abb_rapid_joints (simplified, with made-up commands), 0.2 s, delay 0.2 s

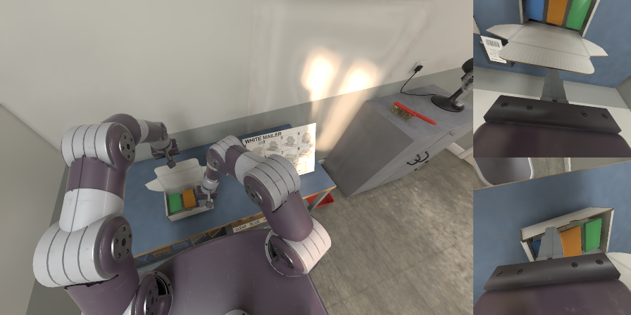R joints -21 46 54 62 59 27 -35, 401 32 91, -8 38 -92, 1 92 38, 0. L joints -11 29 30 76 -5 31 16, 551 103 298, 23 0 -97, -1 100 0, 0. Torso joints 912. Base. Head -18 53. Camera 16 -22 940, 57 -18 -80, -31 -95 0
T_ROB_R: MoveAbsJ [-20.9,45.9,53.8,62.2,59.2,26.6,-35.0], v10, fine, tool0;
T_ROB_R: g_MoveTo 0.0;
T_ROB_L: MoveAbsJ [-11.1,28.7,30.5,76.4,-4.8,31.2,15.7], v10, fine, tool0;
T_ROB_L: g_MoveTo 0.0;
Set_torso [912.2];
Set_base [0.0,0.0,0.0];
Set_head [-17.9,53.1];

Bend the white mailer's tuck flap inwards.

T_ROB_R: MoveAbsJ [-20.9,46.9,54.0,61.2,59.6,26.4,-35.4], v20, fine, tool0;
T_ROB_R: g_MoveTo 0.4;
T_ROB_L: MoveAbsJ [-11.3,28.2,31.6,78.1,-4.2,30.7,15.5], v80, fine, tool0;
T_ROB_L: g_MoveTo 0.5;
Set_base [0.0,0.1,0.0];
